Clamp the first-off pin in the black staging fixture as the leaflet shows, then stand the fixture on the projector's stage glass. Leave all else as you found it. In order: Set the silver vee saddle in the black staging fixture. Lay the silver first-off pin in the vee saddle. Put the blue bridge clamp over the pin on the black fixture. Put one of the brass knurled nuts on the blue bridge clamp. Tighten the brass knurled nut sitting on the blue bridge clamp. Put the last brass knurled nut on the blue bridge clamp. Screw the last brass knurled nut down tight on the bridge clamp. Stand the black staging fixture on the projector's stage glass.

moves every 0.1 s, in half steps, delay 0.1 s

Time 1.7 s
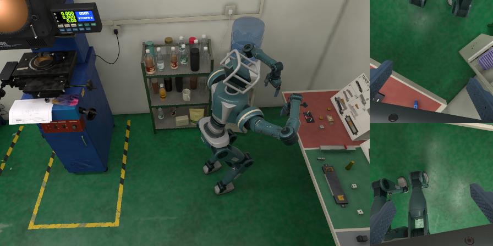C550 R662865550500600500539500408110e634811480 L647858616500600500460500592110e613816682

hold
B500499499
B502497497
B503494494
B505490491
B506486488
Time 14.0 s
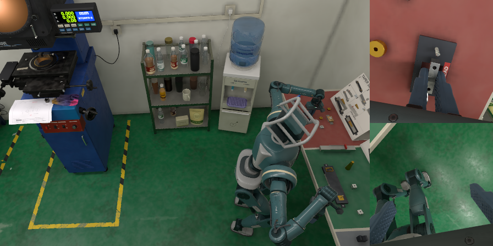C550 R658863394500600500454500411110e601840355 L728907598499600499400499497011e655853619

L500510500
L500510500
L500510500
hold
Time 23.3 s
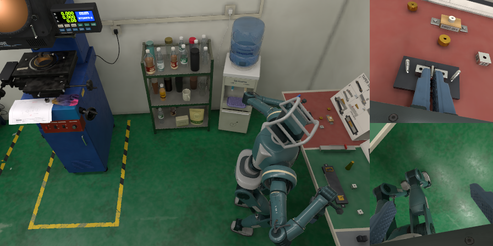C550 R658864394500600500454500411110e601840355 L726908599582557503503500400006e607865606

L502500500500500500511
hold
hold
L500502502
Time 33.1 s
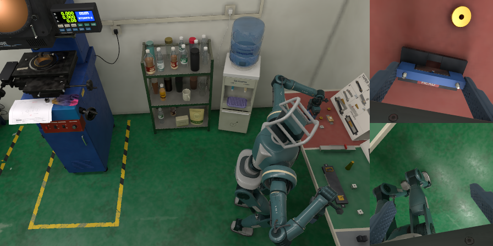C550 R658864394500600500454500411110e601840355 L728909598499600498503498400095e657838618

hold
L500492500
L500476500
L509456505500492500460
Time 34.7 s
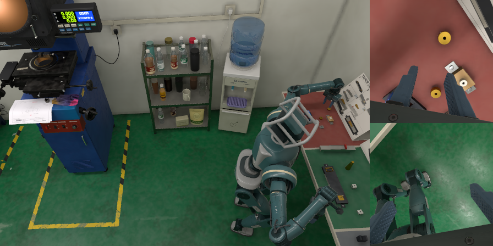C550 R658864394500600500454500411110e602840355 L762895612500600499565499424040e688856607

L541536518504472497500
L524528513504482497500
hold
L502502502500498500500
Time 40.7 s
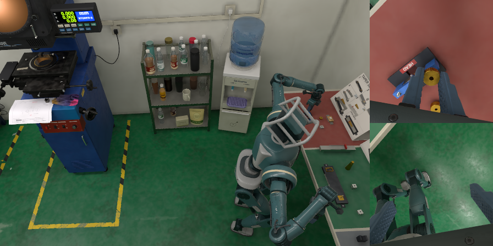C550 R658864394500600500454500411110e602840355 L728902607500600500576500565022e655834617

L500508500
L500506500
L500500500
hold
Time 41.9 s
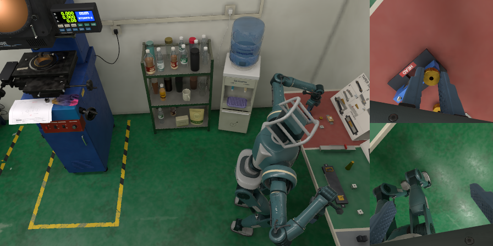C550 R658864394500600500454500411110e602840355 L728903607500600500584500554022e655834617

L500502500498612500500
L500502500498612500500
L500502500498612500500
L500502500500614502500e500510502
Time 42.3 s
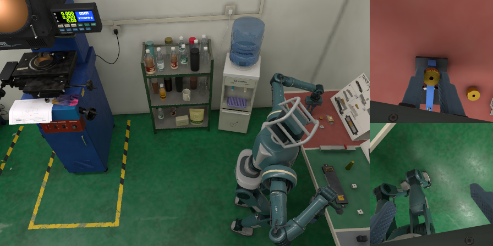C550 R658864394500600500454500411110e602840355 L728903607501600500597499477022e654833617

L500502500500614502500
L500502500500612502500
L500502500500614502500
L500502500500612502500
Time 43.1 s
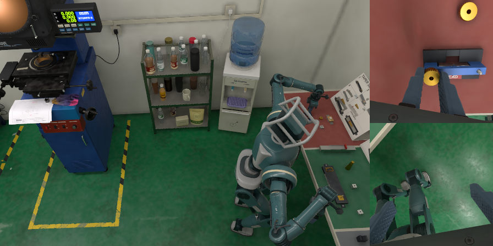C550 R658864394500600500454500411110e602840355 L728903607500600500468500405022e654835618

L500502500500612502500
L500502500498614502500
L500502500498612502500
L500502500500612502500
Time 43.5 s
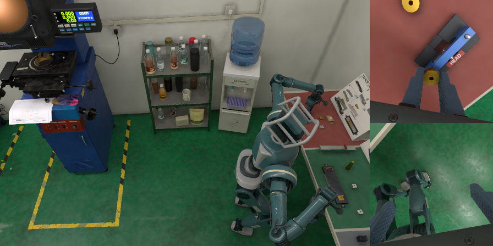C550 R658864394500600500454500411110e602840355 L728903607500600500409500460022e654835618

L500502500500612502500e500510502
L500502500500614502500
L500502500500614502500
L500502500500614502500
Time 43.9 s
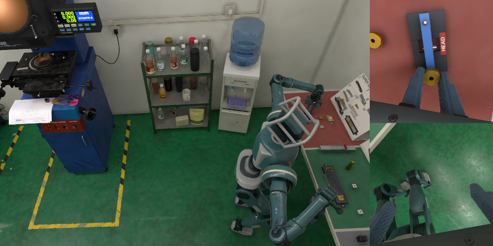C550 R658864394500600500454500411110e602840355 L728903607500600500408500540022e654836618

L500502500501614504500
L500502500501614504500
L500502500500598502510
L500502500500520500509
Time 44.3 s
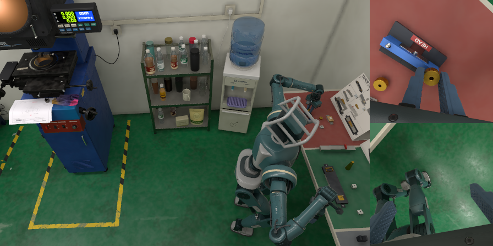C550 R658864394500600500454500411110e602840355 L728903607500600500468500595022e654836618

L500502500500438500500e502504500
L500500500502396500500
L502500500502388500500
L500500500500386500500
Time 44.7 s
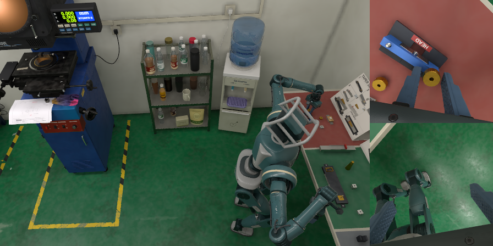C550 R658864394500600500454500411110e602840355 L728904607500600500447500585031e654837618

L500500502500386498500
L500500502500386498500e498502500
L500500500500388500500
L500500500500388500500
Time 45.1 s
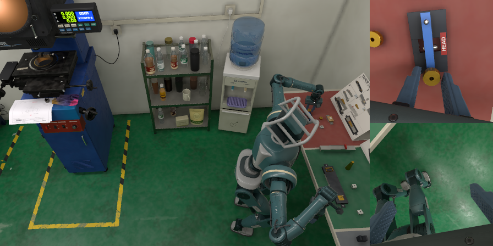C550 R658864394500600500454500411110e602840355 L728904607500600500402500518031e655836618

L500500500502388500500
L500500500502388498500
L500500498500386498500
L500500500500388498500e498500500
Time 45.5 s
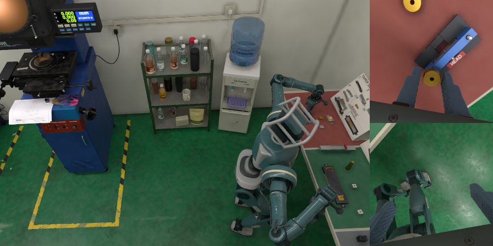C550 R658864394500600500454500411110e601840355 L729904607500600500420500440031e655835618

L500498500500388500500
L500500500500388500500
L500500500500386500500
L500500500502386498500
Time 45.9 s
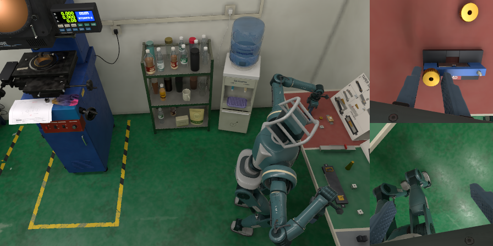C550 R658864394500600500454500411110e602840355 L728904607500600499490499401031e655835618

L500500500502388500500e498500500
L500500500500388500500
L500500500500388498500
L500500500502388500500
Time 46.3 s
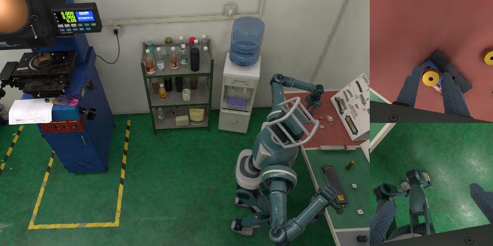C550 R658864394500600500454500411110e602840355 L729904607500600499567500426031e655834617

L500500500500388500500e500500500
L500500500500386498500
L500500500500386498500
L500500500500388500500
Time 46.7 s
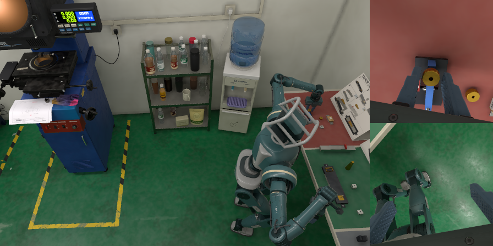C550 R658864394500600500454500411110e602840355 L728904607501600500600499499031e654834617

L500500500500388500500e500506502
L500500500502388500500
L500500500500396500500
L500500500500432500500
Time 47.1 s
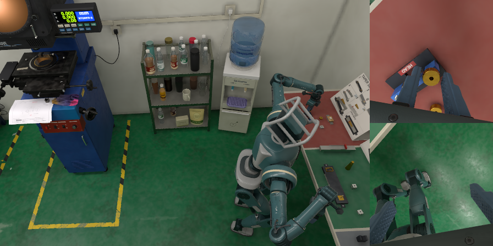C550 R658863394500600500454500411110e602840355 L729904607500600500569499573031e655834617

hold
L500500500
L500500500500500500500
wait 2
L500500500500546500485
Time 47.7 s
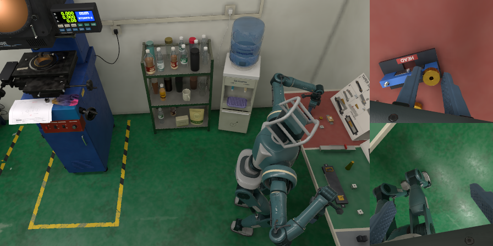C550 R658864394500600500454500411110e602840355 L729904607500600500544500590031e655833617

L500500500500592500500
L500502500500612500500
L500502500500612502500
L500502500500614502500
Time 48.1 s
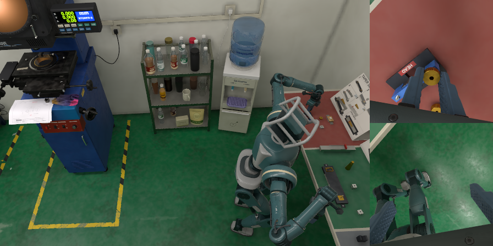C550 R658864394500600500454500411110e602840355 L728904607501600500583499555023e655833617

L500502500500612502492e498510502
L500502502500612500500
L500502502498614502500
L500502500500614502500
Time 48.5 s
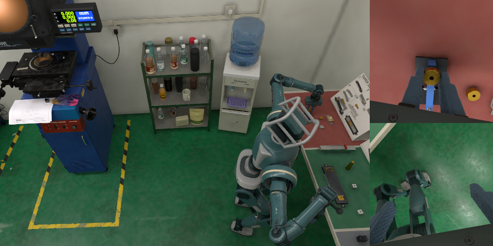C550 R658864394500600500454500411110e602840355 L728904607501600500597499476023e654834618

L500502500500614502500
L500502500500612502500
L500502500500612502500
L500502500500614502500e500506500
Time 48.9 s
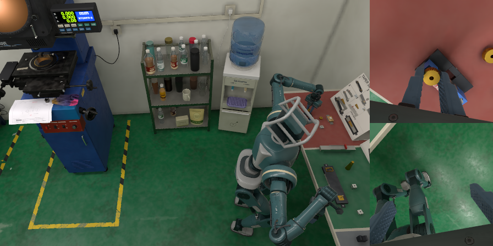C550 R658864394500600500454500411110e602840355 L728904607500600500548500412023e654834618

L502502500500612502500
L502502500500612502500
L502502498500614500500
L500502498498614500500
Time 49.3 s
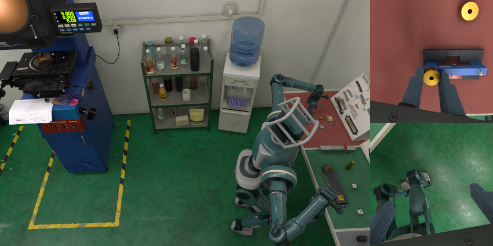C550 R658864394500600500454500411110e601840355 L728904607500600500468500405023e655835618

L500502498498614502500e500508502
L500502498498614502500
L500502498498614502500
L500502498498612502500
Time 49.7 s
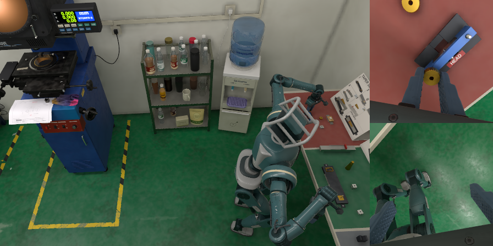C550 R658863394500600500454500411110e602840355 L729904607500600500408500460023e655836618

L500502498500612502500
L498502498500612502500
L498502498501614504500e500510502
L498502498501612504500
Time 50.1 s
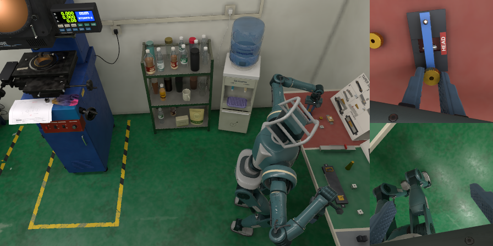C550 R658864394500600500454500411110e602840355 L729904607501600500409501541023e654835618

L500502498500614502500
L500502500500612502500
L498502500501598504510
L498502500500522502509
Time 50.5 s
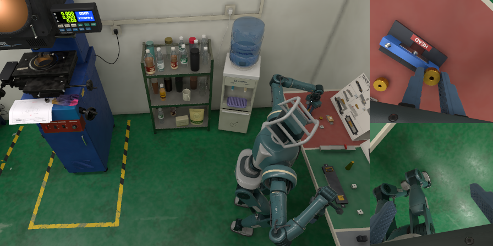C550 R658864394500600500454500411110e602840355 L729904607501600500468500595023e654836618

L500500500500438500500
L500498500500396500500
L500498500502388500500e504502499
L500500500502386500500
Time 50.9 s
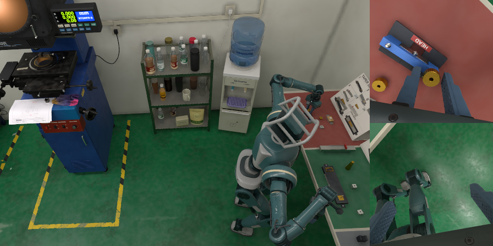C550 R658864394500600500454500411110e602840355 L728904607500600500448500585032e654836618

L502500500500386498500
L500500502500386498500
L500500500500388498500e500500500
L500500500500388500500
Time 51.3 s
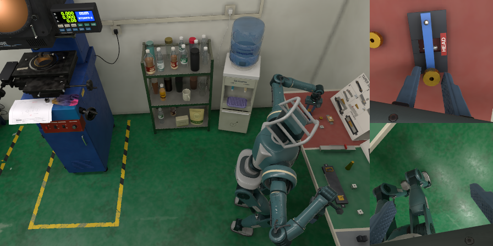C550 R658864394500600500454500411110e602840355 L728904607500600500402500518032e655836618

L500500500500388500500
L500500500500388500500
L500500500502386498500e498502500
L500500500502386498500
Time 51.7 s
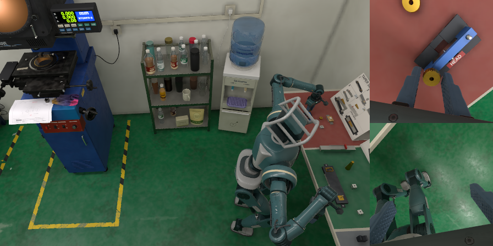C550 R658864394500600500454500411110e602840355 L728904607499600499420499441032e655835618

L500500500500388500500
L500500500500386500500
L500500500500386500500
L500500500502388498500
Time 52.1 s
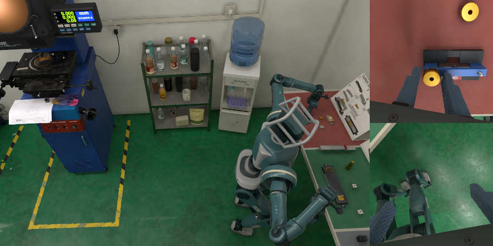C550 R658864394500600500454500411110e602840355 L728904607500600499490499401032e655835618

L500500500502388498500e498500500
L500500500500388500500
L500500500500388500500
L500500500500388500500
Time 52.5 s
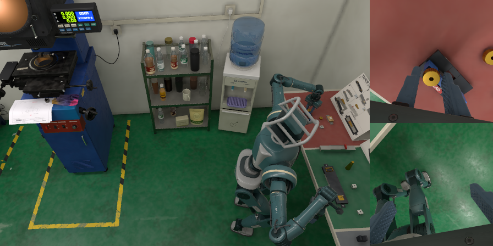C550 R658864394500600500454500411110e602840355 L728904607500600500567499425032e654835618

L500500500500388498500
L500500500502388498500
L500500500502386500500e500500500
L500500500500388500500
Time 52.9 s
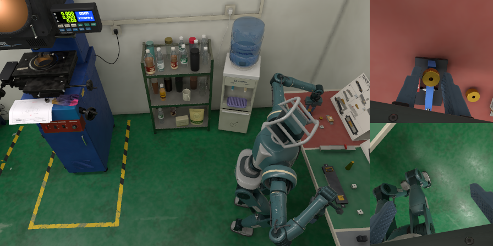C550 R658864394500600500454500411110e602840355 L728904607501600500600499498032e655833617

L500500500500386498500
L500500500500388498500
L500500500500396500500e502506502
L500500500500434500500
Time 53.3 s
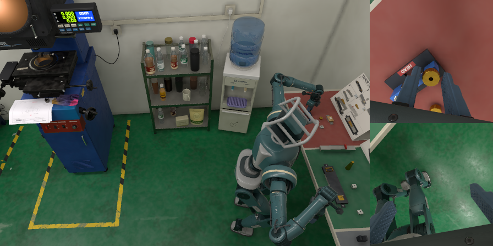C550 R658864394500600500454500411110e602840355 L728904607501600500569499573032e655833617

hold
L500500500500496500500
hold
L500500500
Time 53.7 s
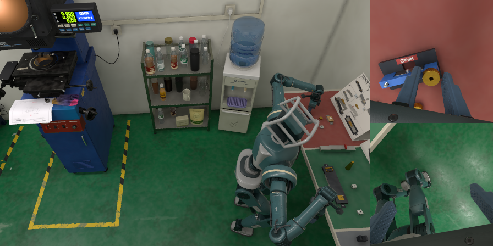C550 R658864394500600500454500411110e602840355 L728904607500600500545499590032e655833617

L500500500500508500484
L500500500500546500500
L500500500500588502500
L500500500500608502500
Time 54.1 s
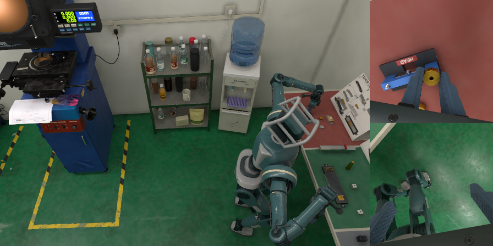C550 R658864394500600500454500411110e602840355 L729904607501600500556500583023e655833617

L500500502500612500500
L500500502500612500492
L500500500500614502500
L500500500500614502500e500506500
